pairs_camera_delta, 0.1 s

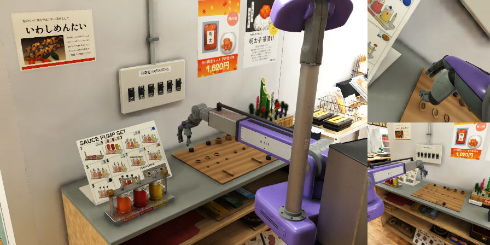R 2 102 1922, 0 94 35, -58 -29 76, 44, tips 15 18 122, 23 76 123, 6 77 123, -9 31 79, -19 32 70. Base. Camera 925, 0 -93 -36

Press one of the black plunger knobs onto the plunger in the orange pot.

position x=+15 y=-6 z=+56 rotation rx=+0.5 ry=+1.4 rz=+0.5 grip=+1 thumb thumb_x=+0 thumb_y=+0 thumb_z=+0 index index_x=+0 index_y=+0 index_z=+0 middle middle_x=+0 middle_y=+0 middle_z=+0 ring ring_x=+0 ring_y=+0 ring_z=+0 little little_x=+1 little_y=+0 little_z=+0 | base forward=+0 left=+0 turn_left=+0.0
